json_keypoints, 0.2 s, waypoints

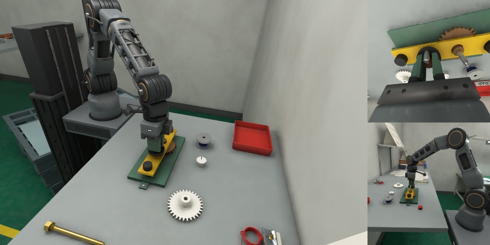R 429 -279 81, -1 0 -100, 0 100 0, 17. Base. Camera 622 -750 482, -19 83 -53, 97 25 5
{"arm": {"points": [429.7, -278.8, 200.7, 428.9, -297.1, 80.7, 429.0, -260.2, 80.7]}, "base": [0.0, 0.0, 0.000]}

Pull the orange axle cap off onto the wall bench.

{"arm": {"points": [429.3, -278.5, 211.1, 428.9, -288.8, 91.2, 428.9, -268.4, 91.1]}}
